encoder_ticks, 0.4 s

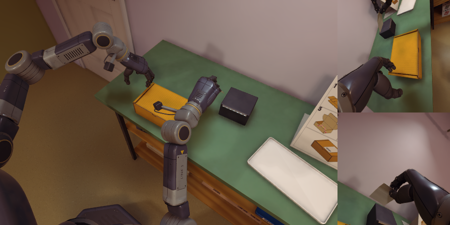R joints 26 48 -43 98 -6 -47 34, 679 -160 1027, 82 2 -57, 57 2 82, 0, tips 15 41 123, 23 53 125, 6 52 124, -10 43 56, -22 42 51. L joints 31 97 -75 69 94 -78 -14, 592 116 956, -4 15 -99, -62 77 14, 62, tips 15 -8 124, 23 -85 125, 6 -85 125, -10 -40 66, -21 -40 59. Torso joints 441. Base. Camera 174 -384 1598, 46 38 -80, 60 -80 -3
2348,2598,1562,3164,1983,1508,2438,0,15,41,123,23,53,125,6,52,124,-10,43,56,-22,42,51,2396,3152,1198,2829,3117,1164,1892,62,15,-8,124,23,-85,125,6,-85,125,-10,-40,66,-21,-40,59,441,0,0,2048

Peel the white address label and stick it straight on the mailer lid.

2199,2522,1524,3253,1756,1385,2544,0,15,48,121,22,49,123,6,49,123,-10,42,56,-21,41,51,2396,3152,1198,2829,3117,1164,1892,63,15,-8,124,23,-85,125,6,-85,125,-10,-40,66,-22,-40,59,441,0,0,2048
